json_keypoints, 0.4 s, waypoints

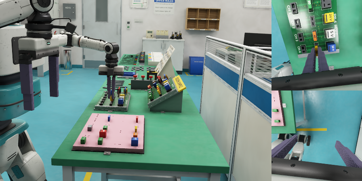R 360 -301 1061, 0 0 -100, 0 -100 0, 128. L 343 460 873, 0 0 -100, 99 15 0, 8. Base. Camera 753 -1013 1280, -18 96 -24, 98 19 3
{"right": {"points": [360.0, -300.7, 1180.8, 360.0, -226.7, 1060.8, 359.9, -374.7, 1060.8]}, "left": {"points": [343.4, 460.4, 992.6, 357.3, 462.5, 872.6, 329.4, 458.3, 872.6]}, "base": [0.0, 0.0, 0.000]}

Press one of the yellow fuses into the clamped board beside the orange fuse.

{"left": {"points": [347.5, 460.9, 989.9, 353.7, 461.8, 869.7, 333.7, 458.8, 870.3]}}
